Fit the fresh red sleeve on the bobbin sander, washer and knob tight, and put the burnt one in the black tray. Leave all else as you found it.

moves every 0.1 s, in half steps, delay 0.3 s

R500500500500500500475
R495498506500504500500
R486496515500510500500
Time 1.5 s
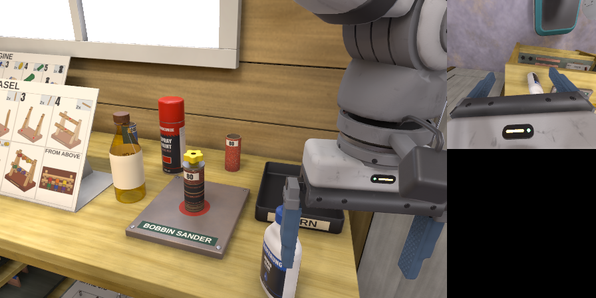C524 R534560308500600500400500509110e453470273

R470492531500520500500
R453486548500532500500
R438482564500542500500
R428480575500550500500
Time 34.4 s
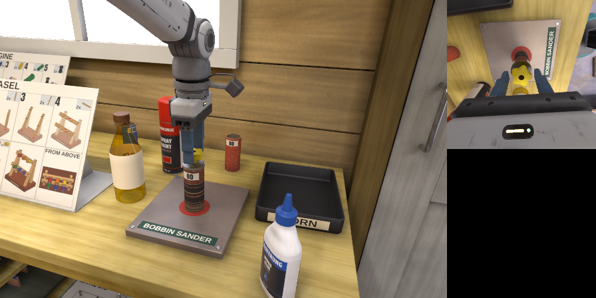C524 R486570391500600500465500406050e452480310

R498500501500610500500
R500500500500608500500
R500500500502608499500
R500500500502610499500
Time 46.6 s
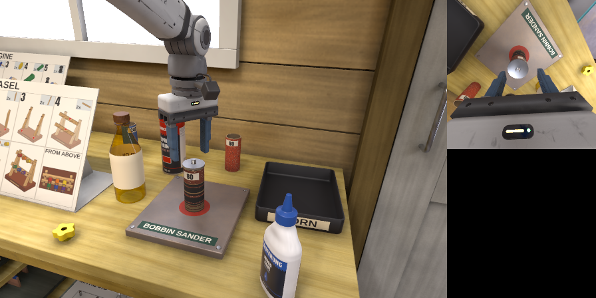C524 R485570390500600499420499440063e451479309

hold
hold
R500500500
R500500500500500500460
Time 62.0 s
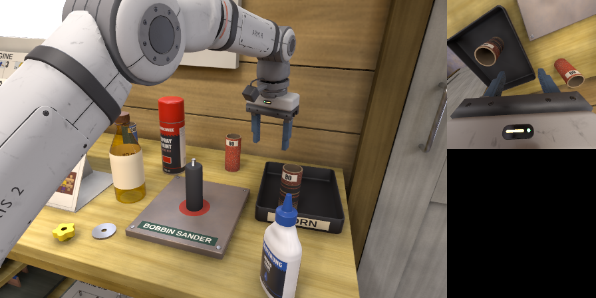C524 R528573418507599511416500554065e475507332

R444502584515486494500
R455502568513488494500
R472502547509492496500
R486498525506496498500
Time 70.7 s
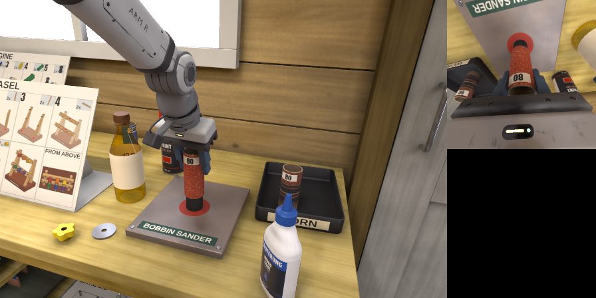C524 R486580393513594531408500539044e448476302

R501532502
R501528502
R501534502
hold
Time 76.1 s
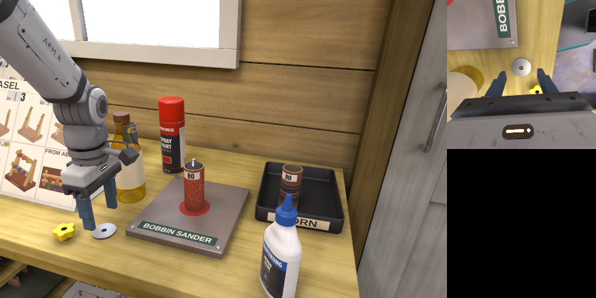C524 R440597372500600500476500403062e435475303

R498536501
R500528500
R500516500
hold
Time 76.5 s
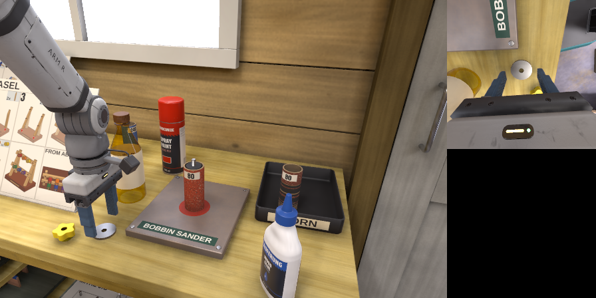C524 R440602372500600500476500403062e436477307

hold
hold
R500500500500500500460
R500500500500500500460
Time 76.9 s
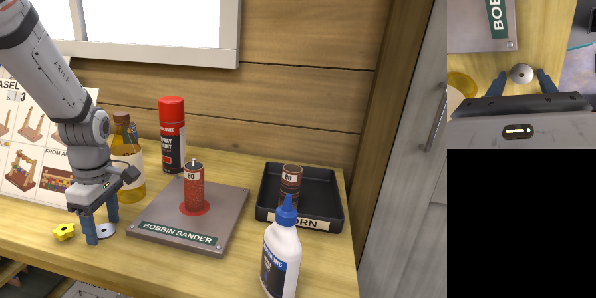C524 R440606372500600500476500403062e436478310

R500500500500500500460
R500500500500500500460
R500500500500500500460
R500500500500500500490
R500496500500500500490
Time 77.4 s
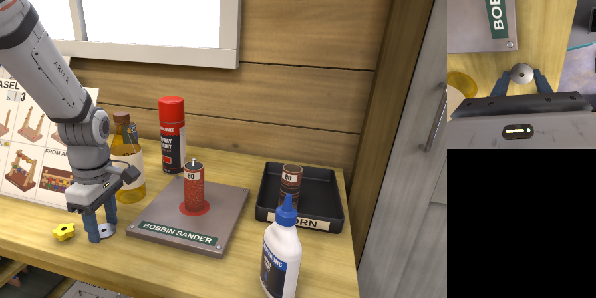C524 R440606372500600500476500403047e436478310

R502486499500504500490
R502470499500506500500
R500444500500512500500
R499418498500518500500
R499400498500522500500
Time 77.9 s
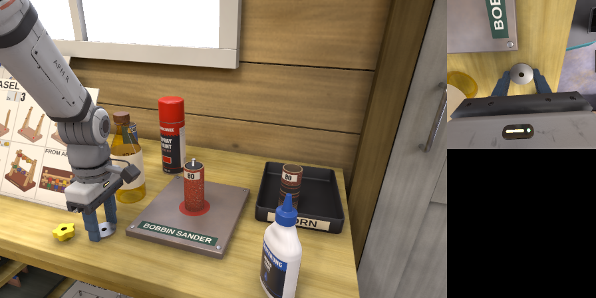C524 R440605372500600500475500403046e436478309

R503392500500524500500
R512394506500526500500
R527402510499528498500
R554426521499528498500
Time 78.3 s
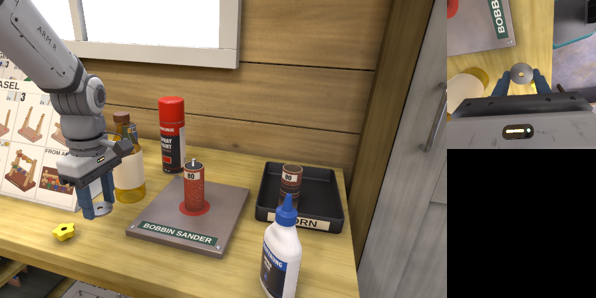C524 R440589372500600500463500407046e435473299

R578452533500528500500
R595478540500528500500
R601494541500526500500
R602500540500524500500
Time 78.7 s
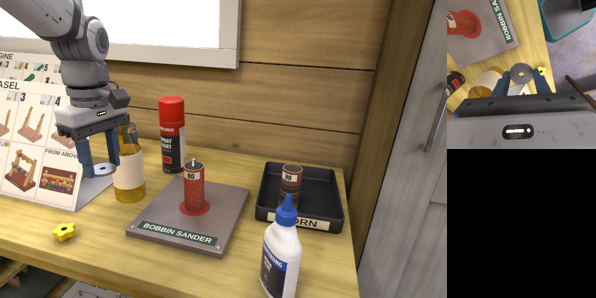C524 R446569374501600500445501416046e436471291

R602502540500524500500
R597504539500522497500
R583506534500520497500
R555512522502512499500
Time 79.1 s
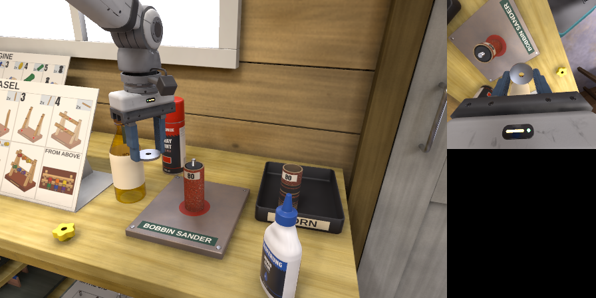C524 R467566383499600500430500429046e443474300

R530518511500506500500
R510514503
hold
R500498500
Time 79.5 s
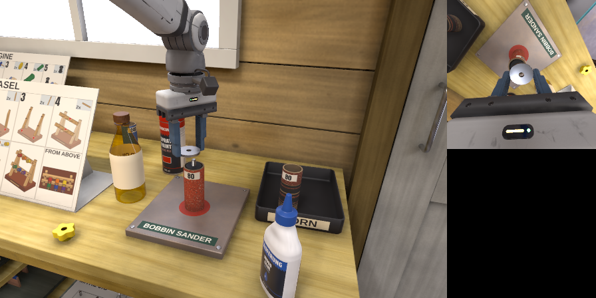C524 R484568390500600500421500439046e451479308

hold
R500500500
R500506500
R500512500
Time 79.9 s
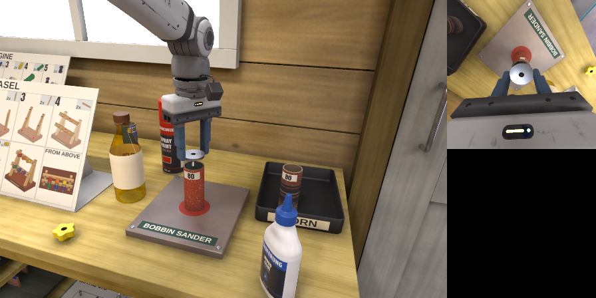C524 R485569391500600500420500440046e452480310

R500518500
R499520498
R499518498
R500516500
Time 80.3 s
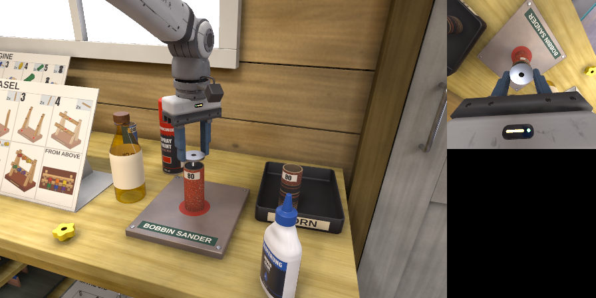C524 R485571391500600500420500440046e452480310

hold
R500502500
hold
hold
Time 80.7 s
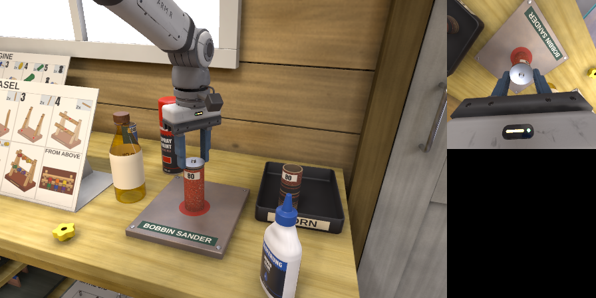C524 R485575391500600500420500440046e452481311

R500500500500500500516
hold
hold
hold
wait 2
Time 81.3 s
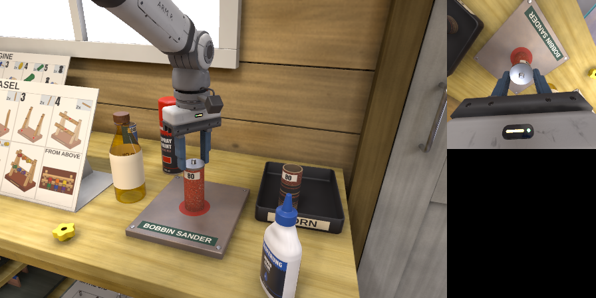C524 R485575391500600500420500440047e452481311

R500492500
R500478500
R493466497
R481460491500498500500
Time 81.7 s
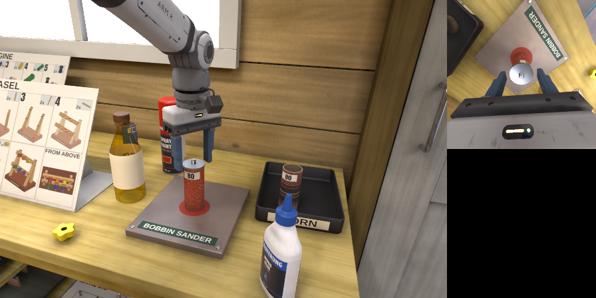C524 R485575391500600500420500440062e452481311

R457468484500494500500
R430484474500492500500
R410496466500488500500
R399500461500486500500
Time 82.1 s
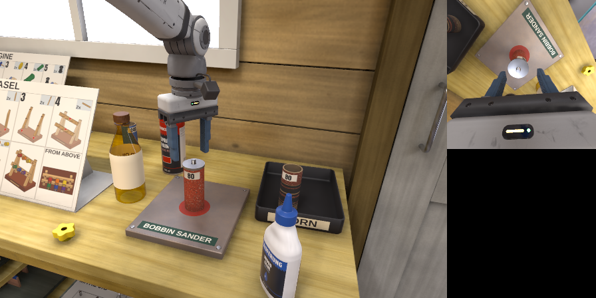C524 R483568390500600500421500439062e451479309

R396500461500486500500
R393500460500486500500
R395500462501486502500
R396498461500486503500
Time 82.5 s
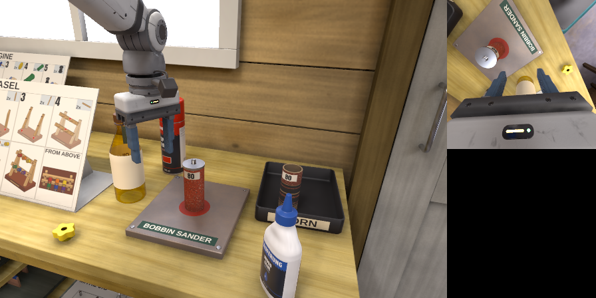C524 R463567382501600500427501432062e443474300

R396506461498486501500
R397520463498484501500
R411542468500482500500
R435570475500482500500
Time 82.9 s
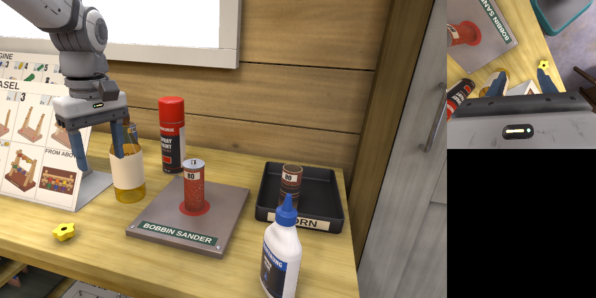C524 R441567374500600500434500425062e435471290

R460590485500484503500
R482598496500486503500
R496582501500488500500
R500556500500492500500
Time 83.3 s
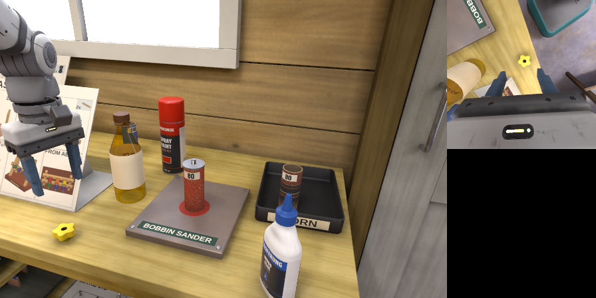C524 R424579368501600500444501417062e431470288

R499528498
R502510499
hold
R500500500
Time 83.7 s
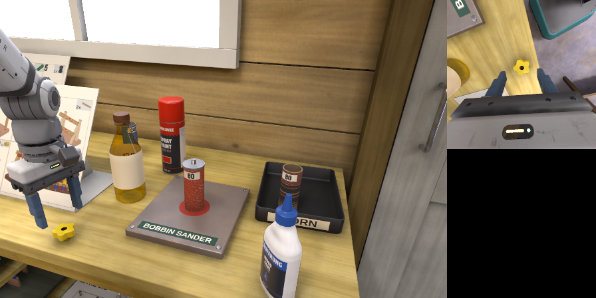C524 R422594367501600500450500413062e429473298

hold
R500504500
R500512500
R500526500
R500538500
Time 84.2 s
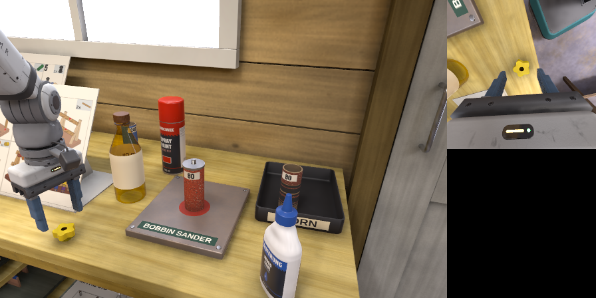C524 R422595367500600500450500413062e429473299

R501540502
R501532502
R500520500
hold
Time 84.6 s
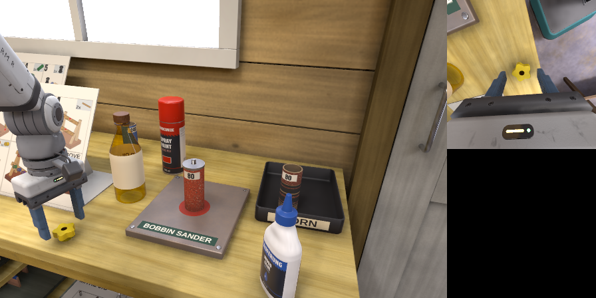C524 R422601367500600500450500413062e429475302

hold
hold
R500500500500500500460
R500500500500500500460
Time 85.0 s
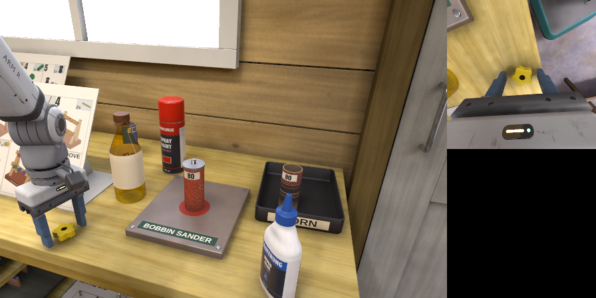C524 R422605368500600500450500413062e429476306

R500500500500500500460
R500500500500500500460
R500500500500500500460
R500500500500500500460
R500498500500500500490
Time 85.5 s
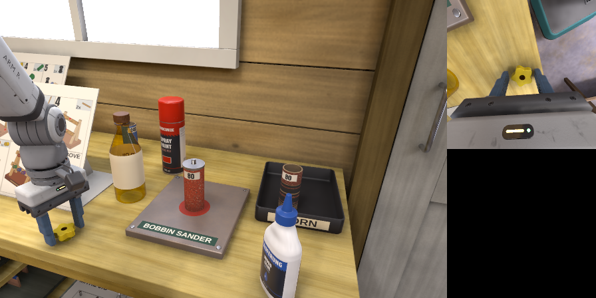C524 R422605368500600500450500413047e429476306

R500498500500500500490
R500492500500498500490
R500482500500494500500
R500460500500488500500
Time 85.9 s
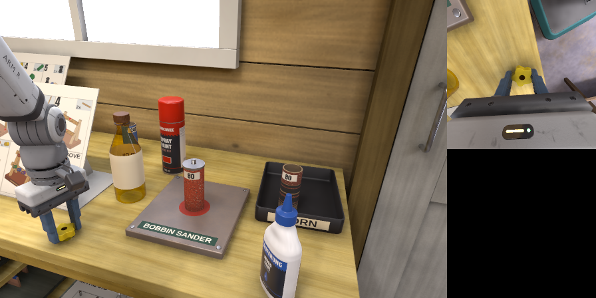C524 R422605368500600500450500413038e429476306

R500434500500482500500
R502414499500476500500
R502400499500472500500
R506396501498468501500
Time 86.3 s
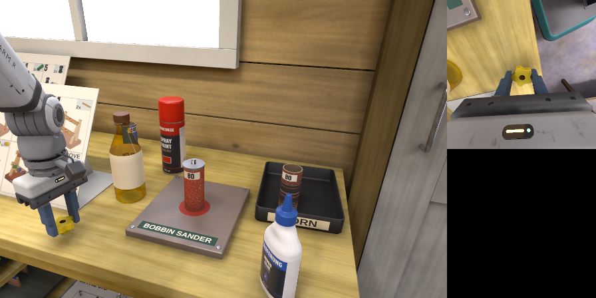C524 R422598368500600500456500410038e429475303

R514396502498466501500
R533410506500464500500
R561434510500462500500
R585460516499464498500
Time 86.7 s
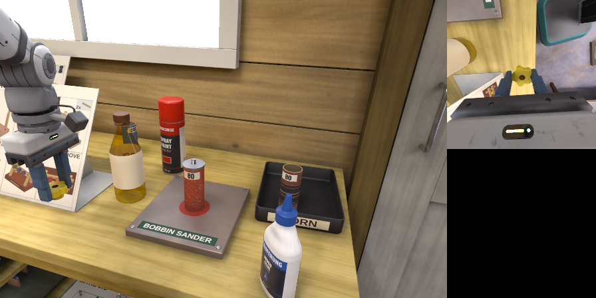C524 R423577368500600500477500403038e430471290

R599482518499466498500
R604496519500466500500
R605502523500462500500
R602502533499454498500
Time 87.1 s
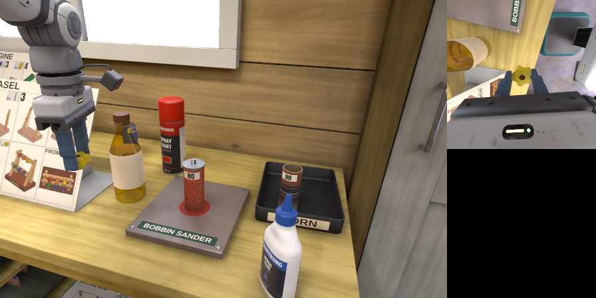C524 R437564370500600500503500400038e433469284

R599502543500446497500
R595500548502440499500
R593500552500434500500
R586502552500436500500
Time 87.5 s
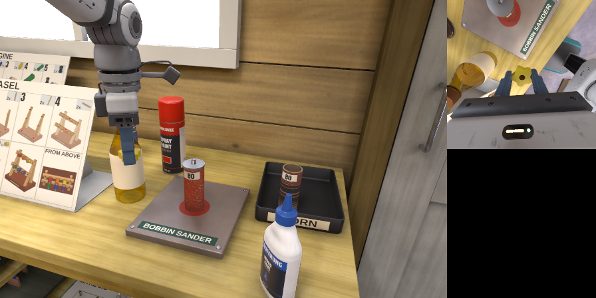C524 R459564376500600500534500406038e439471291

R575506547500444500500
R556510534502458499500
R533516518502474499500
R516516508502488499500
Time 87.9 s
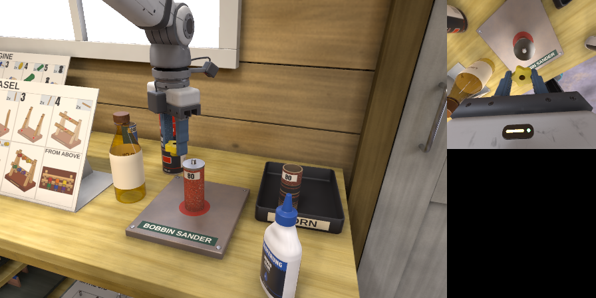C524 R479565387499600500572500431038e447476303

hold
hold
hold
hold
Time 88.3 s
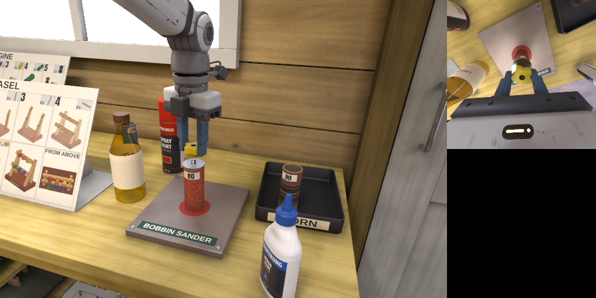C524 R485568391500600500583500444038e451480309

hold
R499506498
R499512498
R500516500
R500514500
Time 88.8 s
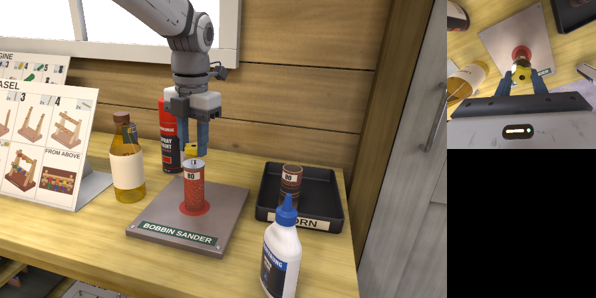C524 R485568391500600500583500444038e451480309

R499508498
R500502500
hold
hold
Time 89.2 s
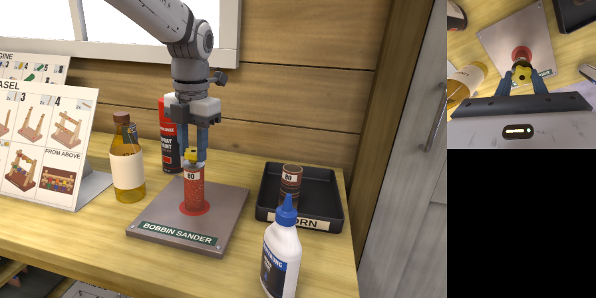C524 R485571391500600501583501444038e452480310

R500502500500544500500
R500502500499588498500
R500502500499606498500
R500502500500606500500
R500502500500606500500
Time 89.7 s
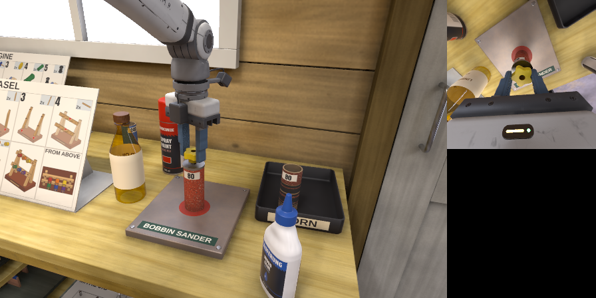C524 R485571391500600500569500428038e452480310

R500502500500608500500
R500502500500608500500
R500502500500606500500
R500502500500606500500
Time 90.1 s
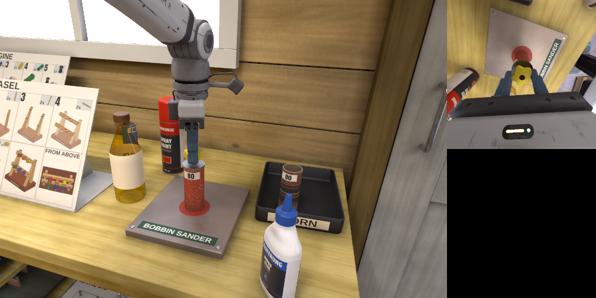C524 R485571391500600500498500400038e452480310

R500502500500608500500
R500502500500608500500
R500502500500606500500
R500502500500606500500
